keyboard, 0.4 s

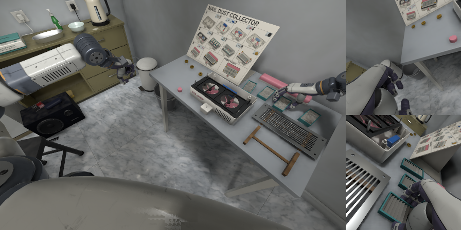R 545 503 432, -5 100 -2, -67 -2 74, 46, tips 16 17 124, 21 78 125, 4 78 125, -13 77 122, -28 76 109. L -207 417 503, 0 100 0, -37 0 -93, 11, tips 17 -29 106, 18 -66 108, 7 -43 74, -10 -40 66, -21 -40 59. Base. Head 14 54. Camera 521, 0 81 58, 100 0 0

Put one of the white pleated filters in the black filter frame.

R> r10 x15
